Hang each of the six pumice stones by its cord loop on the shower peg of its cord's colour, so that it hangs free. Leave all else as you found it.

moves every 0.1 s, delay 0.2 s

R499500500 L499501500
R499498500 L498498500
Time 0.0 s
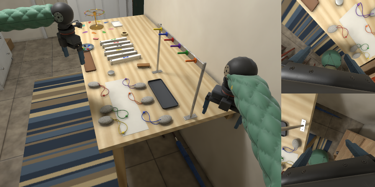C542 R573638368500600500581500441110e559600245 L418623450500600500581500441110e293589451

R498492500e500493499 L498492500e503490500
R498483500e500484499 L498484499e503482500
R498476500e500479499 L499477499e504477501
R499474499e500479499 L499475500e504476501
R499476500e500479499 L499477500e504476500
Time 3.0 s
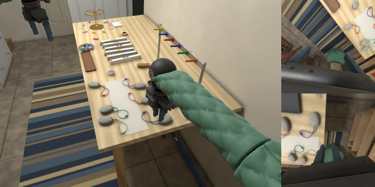C542 R513645375500600500559499420022e560581258 L384599460500600500581500441110e263573441

R444529506500508501500
R449526506500508500500 L499501500
R461520504500506500500
R473514503
R487506501501501501500
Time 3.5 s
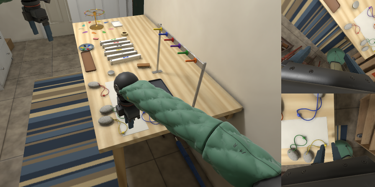C542 R484660378500600500547499412022e558586277 L384599460500600500581500441110e263573441

L499500499
R499500500500500500500
R499500500
hold
hold
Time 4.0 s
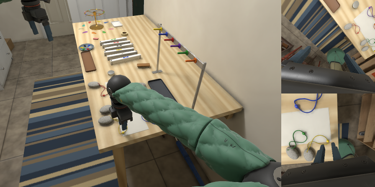C542 R480662378500600500545500411022e557588282 L384598460500600500581500441110e263573441

R498500499 L498501500
L497501500
hold
hold
L499501500
hold
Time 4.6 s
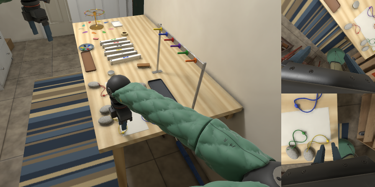C542 R480662378500600500545500411022e557588282 L384599460500600500581500441110e263573440

R499504500e499498501
R499511501
R499517502
R499520501
R500518501
R499516500
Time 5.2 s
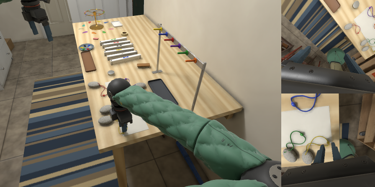C542 R480667379500600500545500411022e557589283 L384599460500600500581500441110e263573441

R499511500
hold
hold
hold
R499502500
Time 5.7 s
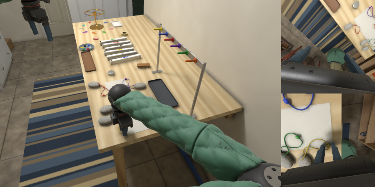C542 R480673379500600500545500411022e557593284 L384599460500600500581500441110e263573441

R499504500
R499506500
R499506500
R499506500
R499506500
R499500500
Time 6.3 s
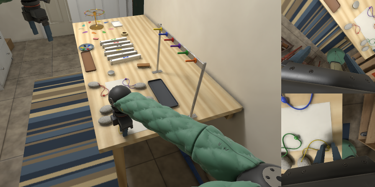C542 R480675379500600500545500411022e557594284 L384599460500600500581500441110e263573441

hold
hold
hold
hold
hold
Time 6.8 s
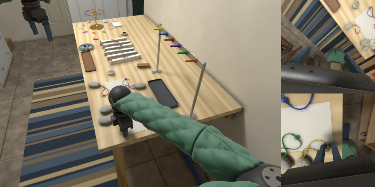C542 R480675379500600500545500411022e557594284 L384599460500600500581500441110e263573441

hold
R499500500500500500478
hold
hold
hold
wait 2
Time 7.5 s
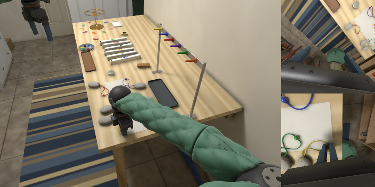C542 R480675379500600500545500411010e557594284 L384599460500600500581500441110e263573441

R497491498500501500500
R496481495500502500500
R492477488500503499500
R486479480500504499500
R482489474500504500500
R481498471499503500500e503497488
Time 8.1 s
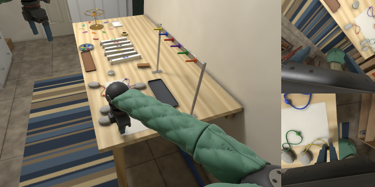C542 R478667375500600500542500409010e557591282 L384599460500600500581500441110e263573441

R485495477499503500500e502494491
R492485486500503500500e500490492
R495479492500502500500
R496477494500502500500
R497476497500502500500
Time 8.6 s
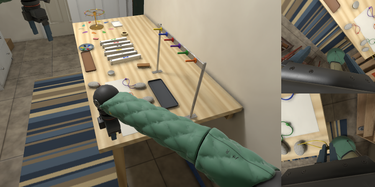C542 R471661364501600500536500407010e558588278 L384599460500600500581500441110e263573441

R497476500500502500500
R496475510
R494472520500501499500e495482516
R493472528500501498500e492480525
R493471532501500497500e490480528
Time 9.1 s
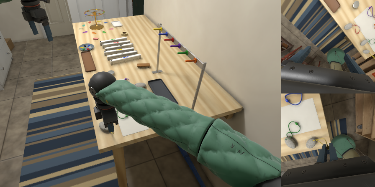C542 R470648366500600501534500406010e558582277 L384599460500600500581500441110e263573441

R495466525501500497500e491479520
R497459516501500496500e492474511
R500455512502500495500e493473505
R502453514502500495500e491472506
R505455521502500495500e490473508
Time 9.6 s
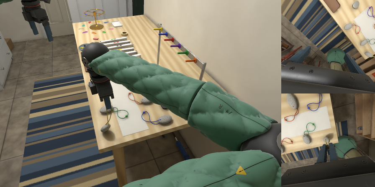C542 R468629378506600502533500406010e553570289 L384599460500600500581500441110e263573441

R507457528502500494500e488474513
R511459536502500493500e486476518
R513462542502500493500e485478521
R515464550503500494500e483480525
R517467556503500493500e480482530
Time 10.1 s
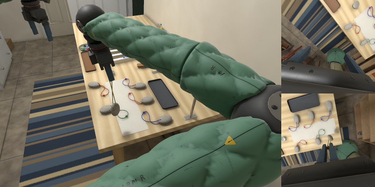C542 R472605393516599505533499406010e547556296 L384599460500600500581500441110e263573441

R518470559503500493500e478484532
R518473560503500493500e477486533
R518475560503500493500e476487533
R518478558503499493500e475489533
R518480558503499494500
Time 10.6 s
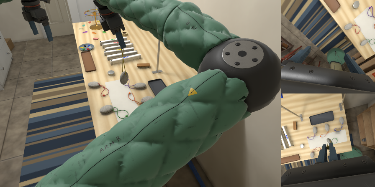C542 R482588424527596509533499406010e536547312 L384599460500600500581500441110e263573441

R518481559503500494500
R518484560503500494500
R518487559502500495500
R520489554502500496500
R522490549502500496500
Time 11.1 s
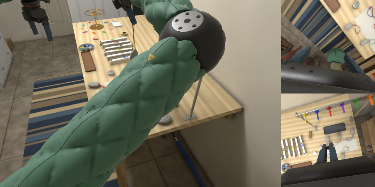C542 R493578455536593512533499406010e521543331 L384599460500600500581500441110e263573441

R521491542502499497500
R518493535
R516495527501500498500
R513497520
R511498512
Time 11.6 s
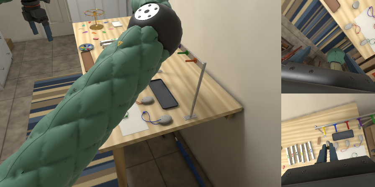C542 R504573478539591513533500406010e505545348 L384599460500600500581500441110e263573441

R508500506
R505500501
hold
hold
hold
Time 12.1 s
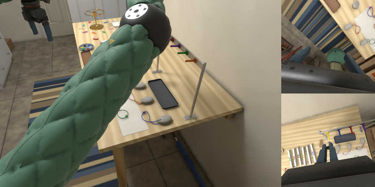C542 R509572483540591514533500406010e500546353 L384599460500600500581500441110e263573441

hold
hold
hold
hold
hold
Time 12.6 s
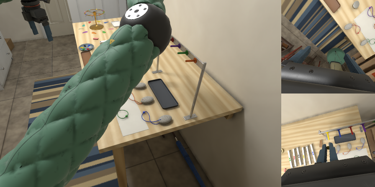C542 R509572483540590514533500406010e500546353 L384599460500600500581500441110e263573441

hold
hold
hold
hold
hold
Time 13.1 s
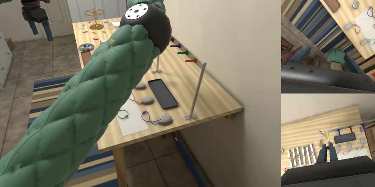C542 R509572483540591514533500406010e500546353 L384599460500600500581500441110e263573441

hold
hold
R505500503
R511499506
R514500507
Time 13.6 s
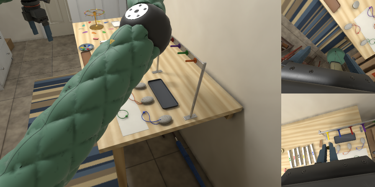C542 R509572483540590514533500406010e500546353 L384599460500600500581500441110e263573441

R514500506
R514500505
R514500505
R514502505
R513503505
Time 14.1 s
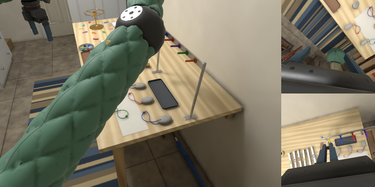C542 R517572486540591514533499406010e498548356 L384599460500600500581500441110e263573441

R508502503
hold
hold
hold
hold
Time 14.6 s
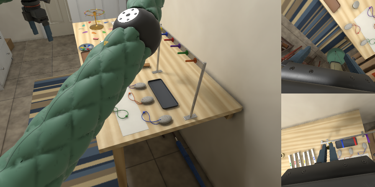C542 R522573488540591514533500406010e496550358 L384599460500600500581500441110e263573441

hold
R498511500
R499523500
R500536499
R499542499
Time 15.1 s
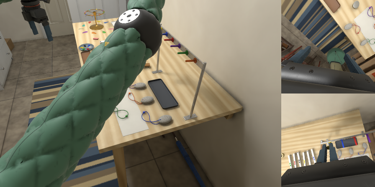C542 R522576488540590514533500406010e496551358 L384599460500600500581500441110e263573441

R499542498
R499535499
R499523499
R498514499500500500512
R498505499
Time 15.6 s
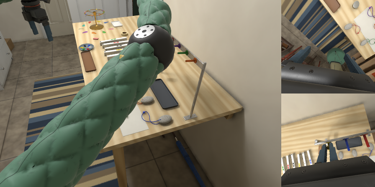C542 R522596488540590514533500406010e504559355 L384599460500600500581500441110e263573441

hold
hold
hold
hold
hold
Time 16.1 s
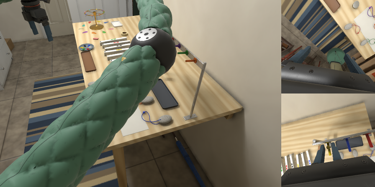C542 R522598488540590514533500406022e505561355 L384599460500600500581500441110e263573441

hold
hold
R498500500
hold
hold
R498500499
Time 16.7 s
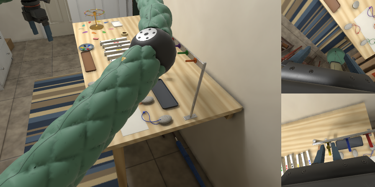C542 R522598488540590514533500406022e505561355 L384599460500600500581500441110e263573441

hold
R493499498
R485499495
R472499490
R457499485
R449509484500500501500e505493493
R451526486499500503500
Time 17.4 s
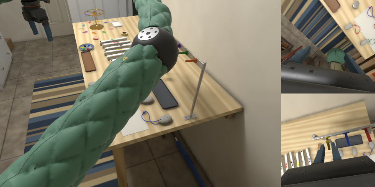C542 R516598486540590514533500406022e507559353 L384599460500600500581500441110e263573441

R459544491497499507500
R468558496496499510500
R476563499496500512500
R477565498495500512500
R477565498495499512500
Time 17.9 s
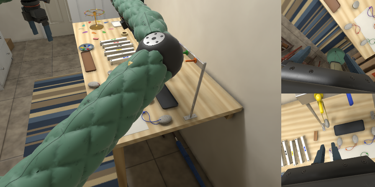C542 R494614480533594512534500406022e510564353 L384599460500600500581500441110e263573441

R476563498496499512500
R477562498496499512500
R478560499496499511500
R482548500497500509500
R486536499498500507500
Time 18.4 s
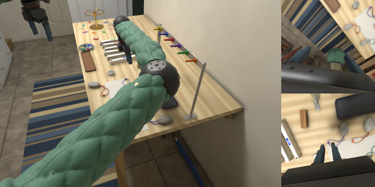C542 R482648479511599504535500406022e511586357 L384599460500600500581500441110e263573441

R492520499499500504500
hold
hold
hold
hold
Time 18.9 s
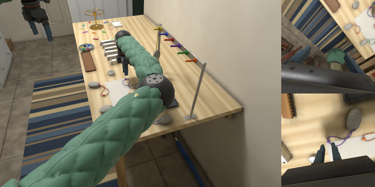C542 R476664479500600500535500406022e510597359 L384599460500600500581500441110e263573441

hold
hold
R500501500
hold
hold
hold
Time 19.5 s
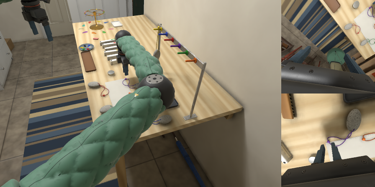C542 R477664479500600500535500406022e510597359 L384599460500600500581500441110e263573441

R499507499
R499514499
R499519499
R499520499
R499517499
R499512500
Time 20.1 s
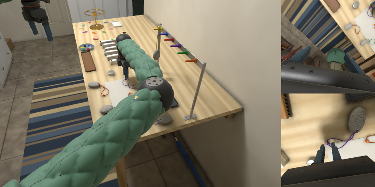C542 R476670479500600500535500406022e509600359 L384599460500600500581500441110e263573441

R499507500
hold
hold
R499501500500500500478
hold
hold
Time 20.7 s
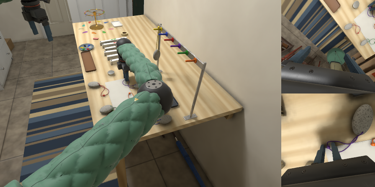C542 R477675479500600500535500406022e509603359 L384599460500600500581500441110e263573441

hold
hold
hold
R500491501
R501481503
R506476510
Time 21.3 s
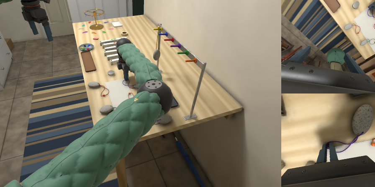C542 R477675479500600500535500406010e509603359 L384599460500600500581500441110e263573441

R511478518
R515488526500501500500
R516497528
R512494523
R506484514501501499500
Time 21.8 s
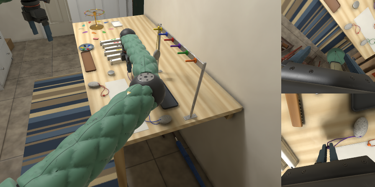C542 R482665488499600499535500406010e503599363 L384599460500600500581500441110e263573441

R503477508
R501476504
R501476501
R501476498
R503475490
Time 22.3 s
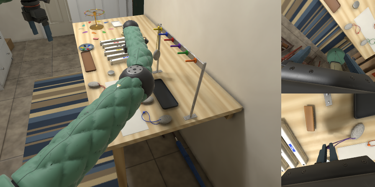C542 R485656494500600500534500406010e495596369 L384599460500600500581500441110e263573440

R504473481
R505471471500501500500
R504470466e534480474
R503465473e523476479
R502458483e510477489
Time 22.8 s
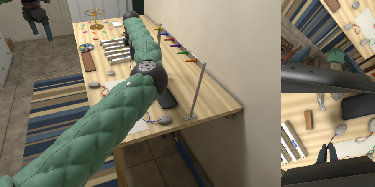C542 R487642485501600501533500406010e504588362 L384599460500600500581500441110e263573441

R503453488e505477492
R508451487e506475490
R513450482 L499501500
R518449475
R522451468
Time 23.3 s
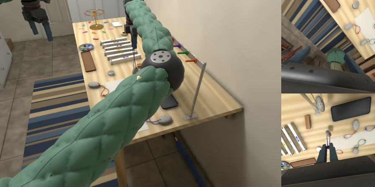C542 R491618476500600500533500406010e512575354 L384599460500600500581500441110e263573441

R527454463
R533458457
R537459453
R537463454
R532466461
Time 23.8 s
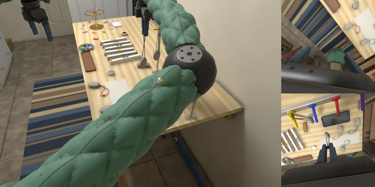C542 R506593457501600501533500406010e525563338 L384599460500600500581500441110e263573441

R528469468
R523474475e509487479
R519479482e505487485
R515483488e501485488
R509488494e498485493 L498501500
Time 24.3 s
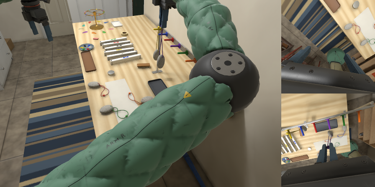C542 R522577439500600500533500406010e535556320 L384599460500600500581500441110e263573440

R505492498e497487497
R501497501e497493501
hold
R499500500
hold
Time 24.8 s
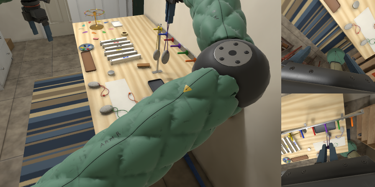C542 R526572437500600500533500406010e534549316 L384599460500600500581500441110e263573440

R498499499
hold
R497499500
R497499500
hold
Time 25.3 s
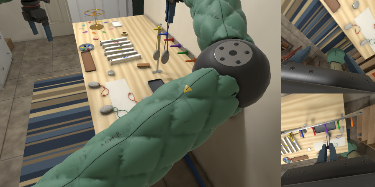C542 R526572437500600500533500406010e534549316 L384599460500600500581500441110e263573440

R498500499
hold
hold
R498500500
hold
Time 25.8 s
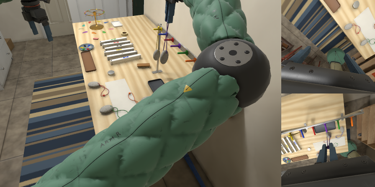C542 R526572437500600500533500406010e534549316 L384599460500600500581500441110e263573440

hold
hold
hold
R504500502
R510501504
